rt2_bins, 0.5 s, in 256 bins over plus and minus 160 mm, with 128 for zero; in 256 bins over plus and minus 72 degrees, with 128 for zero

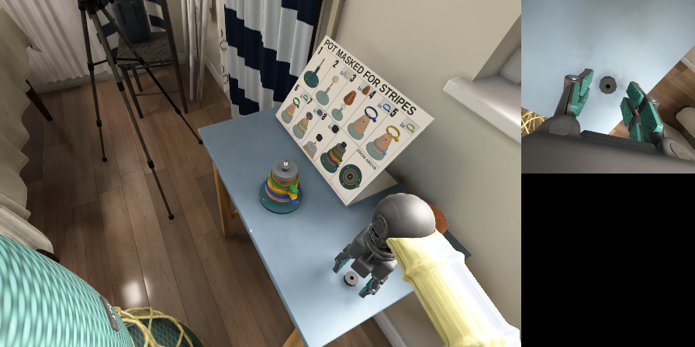R 629 -202 805, -2 0 -100, 8 -100 0, 58. Camera 314 -225 1413, 41 47 -78, 79 -61 4

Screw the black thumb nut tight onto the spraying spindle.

0 128 128 112 127 127 131 123
